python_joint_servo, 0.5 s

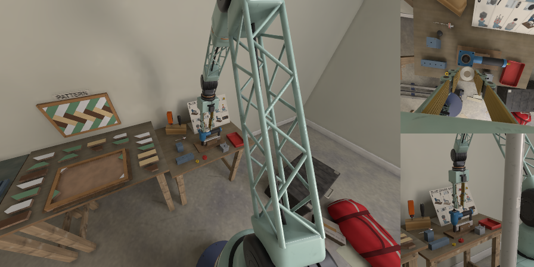R joints 7 39 104 0 36 -16, 790 -100 242, 1 0 -100, 15 -99 0, 45. Torso joints 150. Base. Head -18 41. Camera 61 184 867, 72 -23 -66, -30 -95 0
arm.servo_j([0.130, 0.687, 1.817, 0.000, 0.627, -0.278])
arm.gripper.move(0.045)
torso.move(0.150)
base.move(0.000, 0.000, 0.000)
head.move(-0.310, 0.719)

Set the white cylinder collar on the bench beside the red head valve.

arm.servo_j([0.189, 0.734, 1.980, -0.002, 0.429, -0.335])
arm.gripper.move(0.036)
head.move(-0.311, 0.719)
